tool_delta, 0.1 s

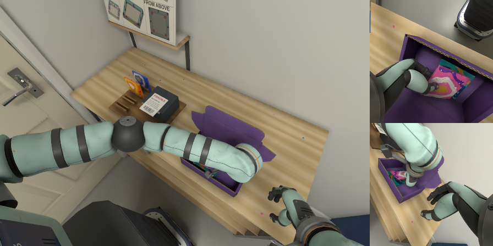R 184 468 54, -14 99 4, 26 0 97, 26, tips 13 20 105, 18 59 105, 3 58 105. L 90 593 218, -37 63 68, -54 -75 39, 1, tips 11 -32 104, 18 -44 105, 3 -47 105. Base. Camera 646, -5 84 54, 100 6 0

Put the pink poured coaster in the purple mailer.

R500500500t500500500i500500500m500500501 L500500502504500499499t500497498i500501499m501500500 B500500500
